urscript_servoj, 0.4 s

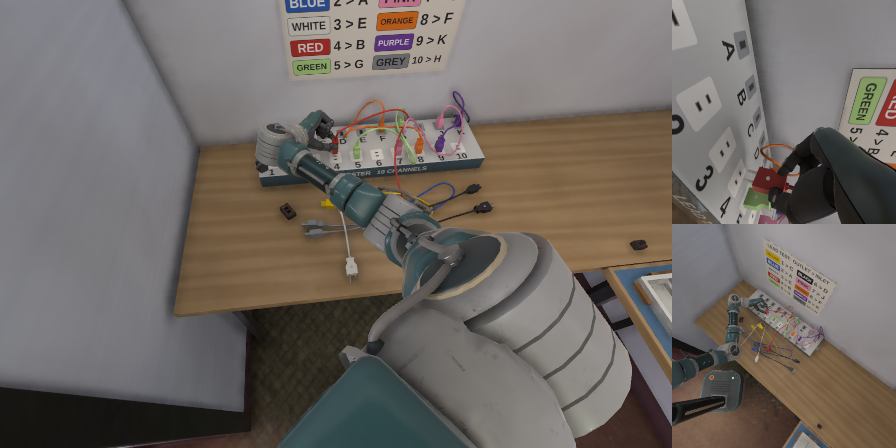R joints 30 30 -20 69 -30 -87 29, 558 -495 107, -40 -67 -62, 79 -60 13, 6, tips 16 32 124, 16 60 125, 7 45 63, -10 43 56, -22 42 50. Torso joints 785. Base. Head -45 57. Camera 103 -54 692, 38 -38 -84, -71 -71 0
servoj([0.5178, 0.5187, -0.3492, 1.2124, -0.5258, -1.5232, 0.5002])
rq_move(240)
set_thumb([0.016, 0.032, 0.124])
set_index([0.016, 0.060, 0.125])
set_middle([0.007, 0.045, 0.063])
set_ring([-0.010, 0.043, 0.056])
set_little([-0.022, 0.042, 0.050])
set_torso([0.785])
set_base([0.000, 0.000, 0.0000])
set_head([-0.7826, 1.0006])

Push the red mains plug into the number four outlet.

servoj([0.5669, 0.4914, -0.3554, 1.1114, -0.5271, -1.5438, 0.4821])
rq_move(255)
set_thumb([0.016, 0.043, 0.121])
set_index([0.018, 0.049, 0.121])
set_middle([0.007, 0.046, 0.063])
set_ring([-0.010, 0.042, 0.056])
